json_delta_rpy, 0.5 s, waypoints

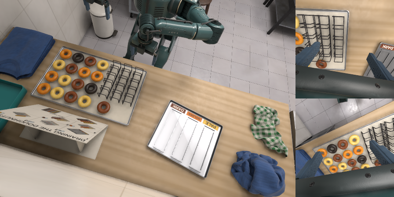R 377 -175 1107, 0 0 -100, 0 100 0, 110. L 461 138 1040, 0 0 -100, 0 100 0, 110. Base. Camera 963 350 1738, -40 -11 -91, -46 89 9

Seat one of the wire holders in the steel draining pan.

{"right": {"position": {"x": -0.1, "y": -0.3, "z": 0.0}}, "left": {"position": {"x": -0.1, "y": -0.3, "z": 0.0}}, "base": {"forward": 78.6, "left": 61.2, "turn_left": -8.4}}
